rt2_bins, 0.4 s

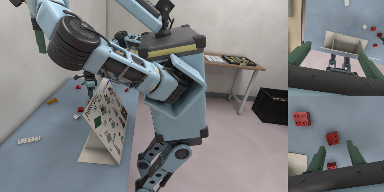R 469 -249 64, 0 0 -100, 43 -90 0, 49. L 464 180 501, 0 0 -100, 2 -100 0, 110. Base. Camera 126 827 681, -1 -88 -47, -99 -3 9

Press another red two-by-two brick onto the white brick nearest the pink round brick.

0 128 135 118 128 128 132 141 128 128 128 128 128 128 0 128 128 128
